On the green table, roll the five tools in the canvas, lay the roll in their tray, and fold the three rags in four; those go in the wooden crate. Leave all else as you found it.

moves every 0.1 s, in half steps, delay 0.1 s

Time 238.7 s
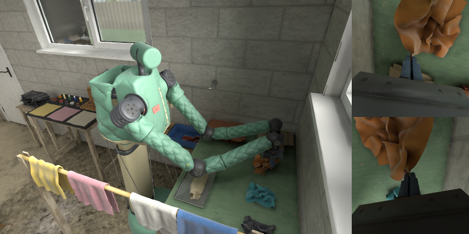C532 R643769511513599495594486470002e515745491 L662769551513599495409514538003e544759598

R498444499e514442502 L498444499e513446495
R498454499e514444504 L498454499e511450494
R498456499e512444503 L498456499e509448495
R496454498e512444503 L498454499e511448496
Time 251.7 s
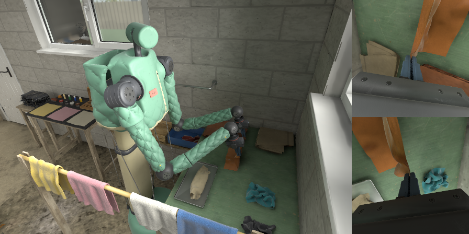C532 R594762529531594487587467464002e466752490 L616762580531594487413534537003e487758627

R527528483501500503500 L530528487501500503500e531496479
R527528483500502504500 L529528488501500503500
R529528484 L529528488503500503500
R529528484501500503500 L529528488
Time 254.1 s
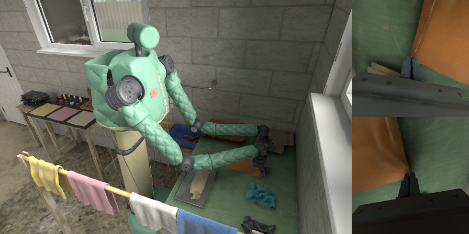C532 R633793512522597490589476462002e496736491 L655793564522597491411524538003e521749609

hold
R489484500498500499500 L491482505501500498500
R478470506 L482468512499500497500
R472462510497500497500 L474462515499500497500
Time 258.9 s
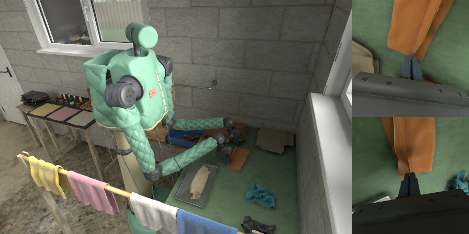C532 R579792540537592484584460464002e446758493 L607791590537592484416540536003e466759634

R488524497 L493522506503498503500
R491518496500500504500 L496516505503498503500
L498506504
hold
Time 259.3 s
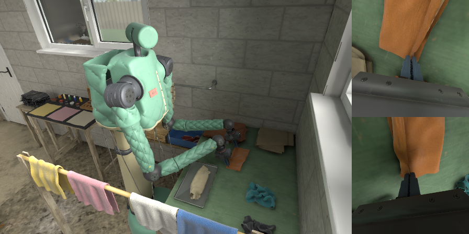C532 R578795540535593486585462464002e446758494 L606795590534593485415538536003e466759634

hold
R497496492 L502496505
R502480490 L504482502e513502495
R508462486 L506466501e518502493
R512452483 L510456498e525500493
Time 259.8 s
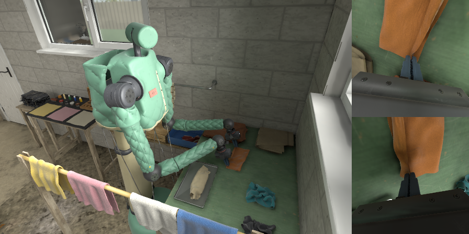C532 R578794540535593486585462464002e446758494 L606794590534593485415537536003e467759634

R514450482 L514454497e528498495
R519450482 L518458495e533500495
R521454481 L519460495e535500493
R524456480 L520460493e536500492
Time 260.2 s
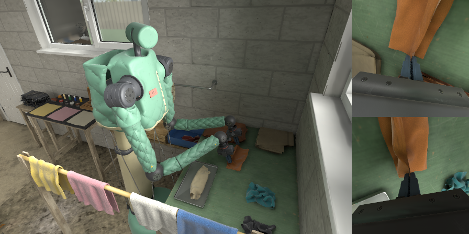C532 R582784538535593486585462464002e450757493 L608786589534593485414537536003e470759633

R526458481 L522462494e538498492
R531456479 L525464493e542498490
R535456478 L530466491e547498487
R541456476 L535468489e552498485
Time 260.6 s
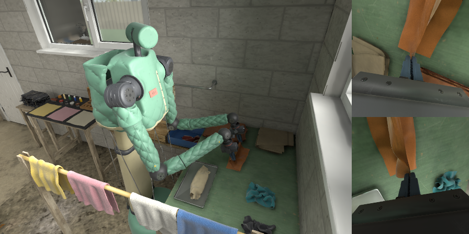C532 R588776535535593486585463464002e457755492 L612778587534593485415537536003e477759631

R544458473 L540468487e557496483
R546466474 L543474486e557494483
R544474473 L540480487e553492484
R542484474 L535488489e546494485
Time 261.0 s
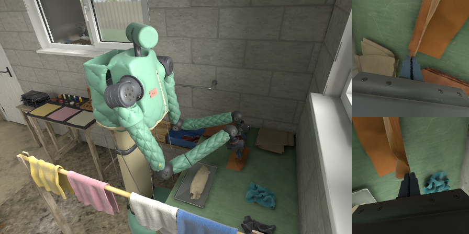C532 R598768531534593486585463464002e468751492 L621773583534593485414537536003e488758627

R536492476 L533492490e543494486
R535496478 L533496490e540494487
R536498476 L533496490e540492487
R534500476 L530498491e538492488
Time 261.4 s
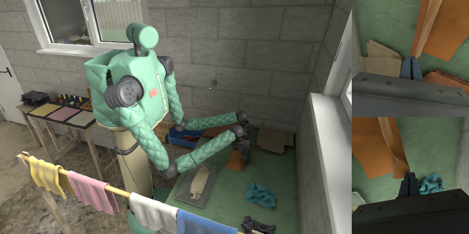C532 R606767528534593486586463464002e473749491 L627772581534593485414537536003e493757625

R534500476 L528498490e536494487
R534504477 L527498492e536494487
R536510476 L527498492
R539514475 L527500492
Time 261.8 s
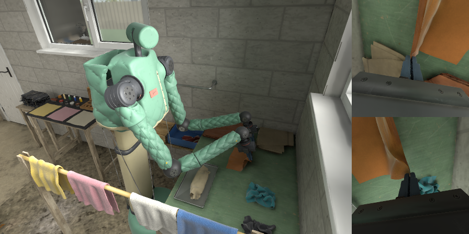C532 R613768524534593486586463464002e478747491 L633772578534593485414537536003e498756623

R538518477 L525502493
R530516480 L521502496
R518510484 L513498499
R492500492 L493494506
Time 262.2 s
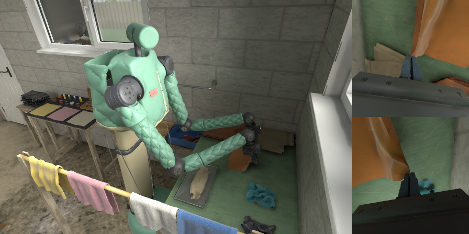C532 R622773521534593486586463464002e484743490 L639773576534593485414537536003e503755621

R471492503 L475490513
R450488511 L458486521e476506511
R441488516 L448486525e466506514
R441496516 L448494525e462506516
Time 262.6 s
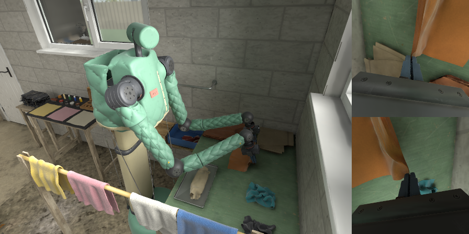C532 R617772523535593486585462464002e480746490 L635772578535593485415538536003e499756623

R448502515 L453502523e467506516
R453510513 L456508522e467506516
R457514510 L456512520e464504517
R457518508 L458516521e464504517
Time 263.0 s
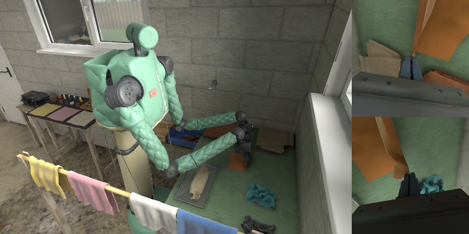C532 R606772528535593486585462464002e472749491 L624772582535593485415538536003e490758627

R459518509 L458520521e462504516
R459522509 L458526521e463504515
R462526508 L461530520e463502515
R467532505 L466532518e467500512
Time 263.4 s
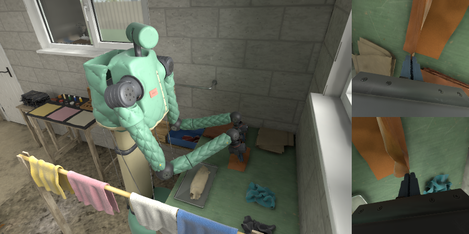C532 R598776531535593486585463464002e465752492 L616776586534593485415538536003e480759630

R472536503 L470534515e469500511
R476538500 L474536515e475500509
R478540501 L477536514e477500508
R480542500 L481538514e480500507
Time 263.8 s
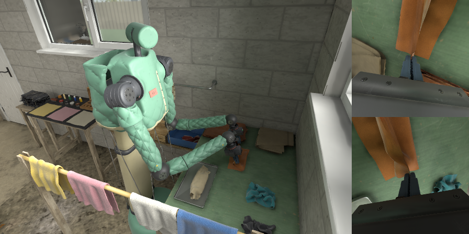C532 R593783533535593486585463464002e459754492 L609784588534593485415538536003e472759632

R486540498 L484538511e485500504
R489538495 L488538508e490500502
R493536495 L490536509e493500501
R494524493 L495522507
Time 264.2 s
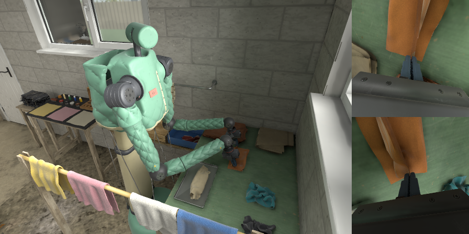C532 R590793534535593486585463464002e455755493 L606793590534593485415538536003e466759634

R497508492 L498506506
hold
hold
R499500493497502501512 L500498504503500499511
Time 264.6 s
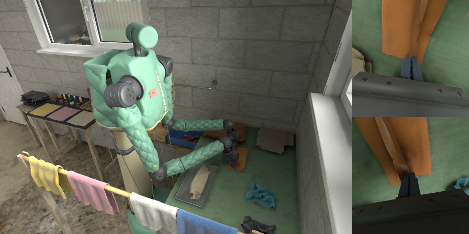C532 R589795535535593486585463464002e455756493 L605795590534593485415537536003e466759634

hold
R498498495
hold
L499496497
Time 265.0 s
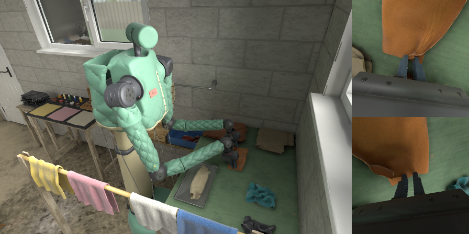C532 R589795534534593485585463464014e455756492 L605795591535593486415537536014e466759634

hold
hold
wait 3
R501498498 L500498500
R503500499
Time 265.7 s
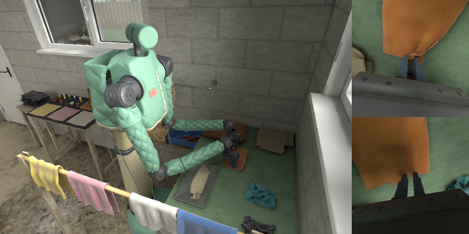C532 R589795534534593485585463464014e455755493 L606795591535593486415537536014e466759634

hold
hold
hold
R490498502503500508500 L494500499503500508500
R483502504508500517500 L494502499507500518500
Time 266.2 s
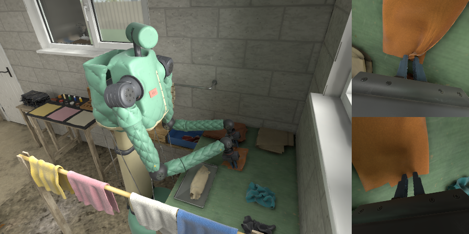C532 R590796534534593485585463464014e455755493 L606795591535593486415537536014e466759634

R482502507510500522500 L493502501509500524500
R480502507510500522500 L492500503510500522500
R477500508507500518500 L488500502507500518500
R471498507506500516500 L486498503506500516500
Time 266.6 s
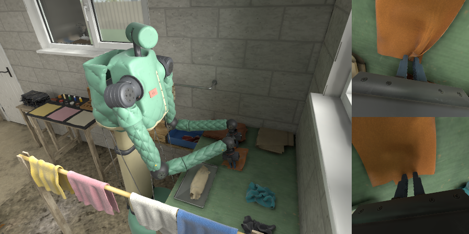C532 R586797535519598492590479462014e458755496 L605796591520598492410521538014e475759634

R467498510505500513500 L485496504505500513500e522500490
R467498512505500513500 L484496506506500511500
R467498510 L483498504503500508500
R468498508 L482498505
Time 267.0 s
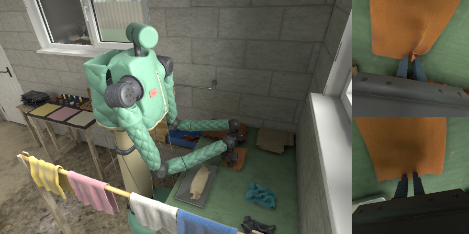C532 R581797537511599495591488461014e457755497 L602797592511599496409512539014e477759633

R468498508 L480498507
R469496511 L477496508
R472496510 L480496507
R477496508 L482496505
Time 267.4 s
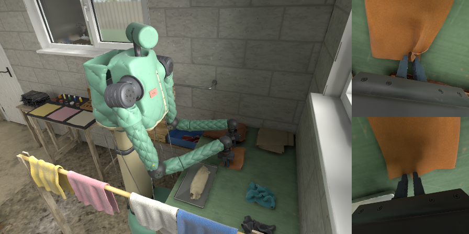C532 R574797540510599495591489461014e451757497 L598797594510599496408511539014e473759635

R483490504 L485490504501500498500
R488482502499500497500 L488482503500500496500
R493472501498500495500 L490472502498500495500
R496464500498500495500 L493464501498500495500e497500497
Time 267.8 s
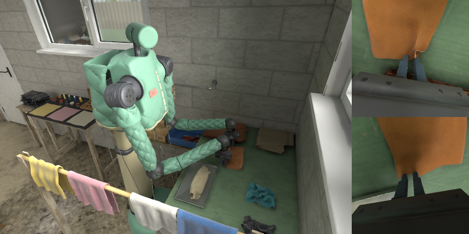C532 R571795541511599495591488461014e449757497 L596795595512599496409512539014e470758636

R501458498499500493500 L498456499498500495500
R507454494497500492500e510498502 L504454495497500492500
R517450490495500491500 L515448491495500491500
R527442488495500491500 L523442488495500491500
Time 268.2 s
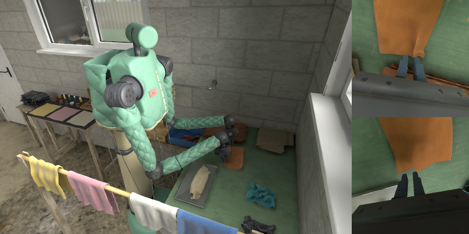C532 R572788540515599493591483461014e449757497 L596787595515599494409517539014e470758636

R535436485498500490500 L532436486497500492500e538500488
R538438484497500492500 L532438486498500490500e541500485
R523458488498500495500 L522456490e529500488
R509480495
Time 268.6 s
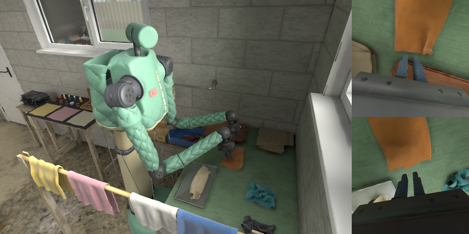C532 R579776538521597491590477462014e455756495 L602776592521597491410523538014e475758634

L496494498
hold
hold
hold
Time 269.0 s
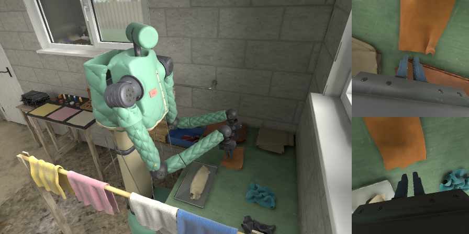C532 R580774537522597490589476462014e456755495 L603773592523597491411524538014e476758634

R485512509502500505528 L468520497502500505532
R473528521506500511500 L441544496503500512500
R467534527507500514500 L428552495506500516500
R470530524506500516500 L434546496507500514500e467502497
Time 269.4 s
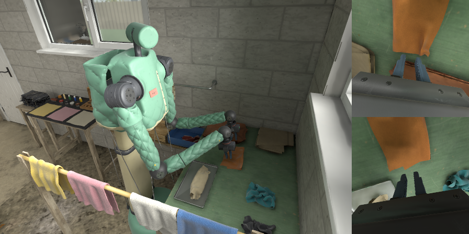C532 R578777539518598492590480462029e455756497 L597778591518598492410520538035e472759635

R476526520506500516500 L447540497507500514500e477502492
R479524517505500513500 L455540498506500516500
R484522513503500508500 L470532500504500511500
R487518510502500505500 L476528500503500508500
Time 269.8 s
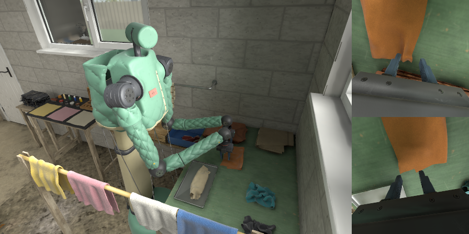C532 R572784544507600496592492461042e454756501 L585789591507600497408507539046e465759635

R489514506 L482522501
R491512507 L484522502503500503500
R491512505502500501500 L485520500502500505500
R495510502 L489516500
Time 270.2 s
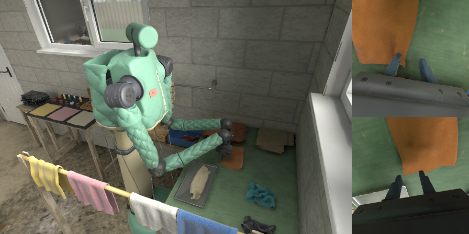C532 R571787546506600497592494461042e452756502 L582794591503600499408503539046e463759635

R498510499 L496514498501500503500
R498510499499500502500 L498514499501500503500
R498510499 L498510499501500503500e509502489
R498508499 L496506500
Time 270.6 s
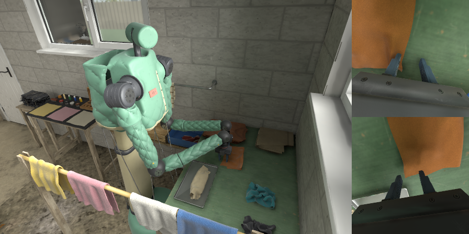C532 R570790546505600497592495461042e452756502 L581797591501600500408501539046e463759635

R496508498 L490502502
R496506498 L482502505
R497506501 L475502509
R497504501 L469500511
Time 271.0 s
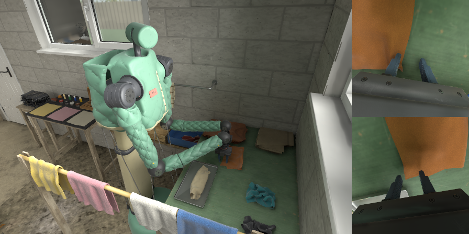C532 R570792546504600497592495461042e452756502 L580798592501600500408501539046e462759635

R498504499 L469500511
R499504497 L475500509
R499504497 L488496503
R498504499 L496490500
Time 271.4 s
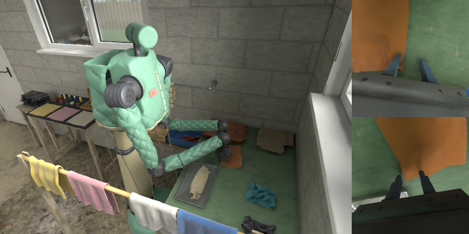C532 R570793546504600497592495461042e452757502 L575798594501600500408501539046e457758637

R498504499 L501484498500500500500
R498502499 L504482495499500497500
R496502498 L509486493
R496502498 L514492493500500496500e516504487
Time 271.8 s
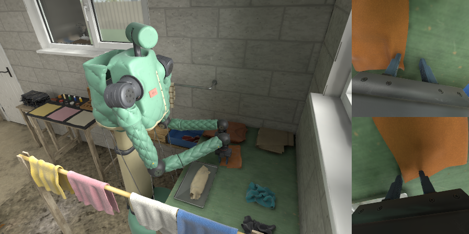C532 R571795546504600497592495461042e452757502 L576796594502600499408502539046e458758637

L519496491500500496500e520504485
R498500499 L523498488
L517498492499500497500
hold
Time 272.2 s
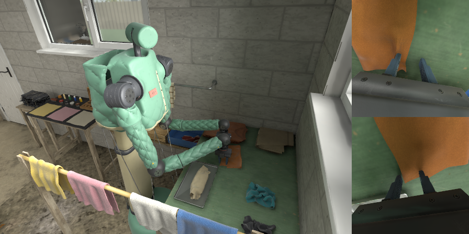C532 R570795546504600497592495461042e451757502 L580795592504600499408504539046e460759635

hold
hold
hold
hold
